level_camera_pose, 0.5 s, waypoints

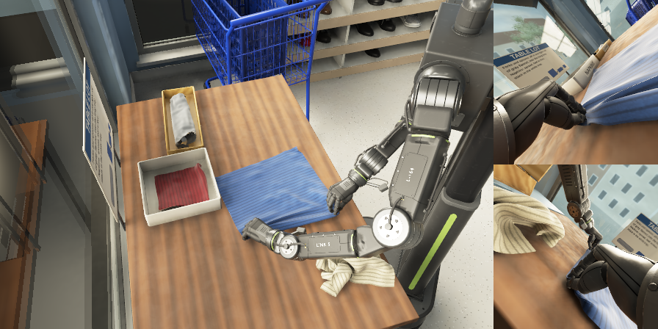R 254 1086 778, -26 93 -24, -82 -35 -46, 0, tips 12 31 105, 16 40 105, 2 42 107, -10 38 102, -23 40 92. L -21 1087 706, -38 86 33, 65 50 -56, 0, tips 13 -32 105, 21 -38 104, 5 -40 106, -11 -38 103, -24 -40 92. Base. Camera 1906, -2 74 68, 100 3 0
R563771444474593476418465454000t500500500i500500500m500500500r500500500l500500500 L495772427462586533565550444000t500500500i500500500m500500500r500500500l500500500 B500500500

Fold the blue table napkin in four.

R564772443475594476418466453000t503523490i500488495m502490495 L495772426462587533566550444000t501480492i495508496m499507496l500499500
